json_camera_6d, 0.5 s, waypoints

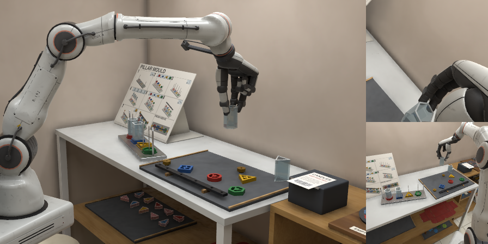R 155 -48 1598, 2 97 26, 59 -22 78, 33, tips 22 37 177, 34 93 178, 9 90 178, -14 61 79, -31 60 72. Base. Camera 1350, 0 -97 -24
{"arm": {"position": [0.155, -0.048, 1.598], "rotation": [-0.807, -0.139, 0.573, 0.590, -0.221, 0.777], "gripper": 0.033, "thumb": [0.022, 0.037, 0.177], "index": [0.034, 0.093, 0.178], "middle": [0.009, 0.090, 0.178], "ring": [-0.014, 0.061, 0.079], "little": [-0.031, 0.060, 0.072]}, "base": [0.000, 0.000, 0.000]}

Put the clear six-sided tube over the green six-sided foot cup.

{"arm": {"position": [-0.007, -0.072, 1.690], "rotation": [-0.795, -0.147, 0.589, 0.607, -0.213, 0.766], "gripper": 0.019, "thumb": [0.022, 0.046, 0.175], "index": [0.033, 0.089, 0.177], "middle": [0.009, 0.086, 0.176], "ring": [-0.014, 0.061, 0.079], "little": [-0.030, 0.059, 0.072]}, "base": [0.000, 0.000, 0.000]}
